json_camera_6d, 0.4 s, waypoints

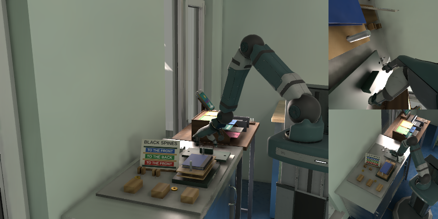R 217 180 1796, 20 71 67, -93 -7 36, 83, tips 15 -2 124, 20 95 127, 4 96 125. Base. Camera 667, -2 -97 -22
{"arm": {"position": [0.217, 0.180, 1.796], "rotation": [-0.308, 0.697, -0.648, -0.929, -0.074, 0.362], "gripper": 0.083, "thumb": [0.015, -0.002, 0.124], "index": [0.020, 0.095, 0.127], "middle": [0.004, 0.096, 0.125]}, "base": [0.000, 0.000, 0.000]}

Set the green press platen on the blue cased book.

{"arm": {"position": [0.217, 0.209, 1.803], "rotation": [-0.309, 0.698, -0.646, -0.928, -0.074, 0.364], "gripper": 0.064, "thumb": [0.016, 0.015, 0.125], "index": [0.021, 0.093, 0.128], "middle": [0.004, 0.090, 0.125]}, "base": [0.000, 0.000, 0.000]}
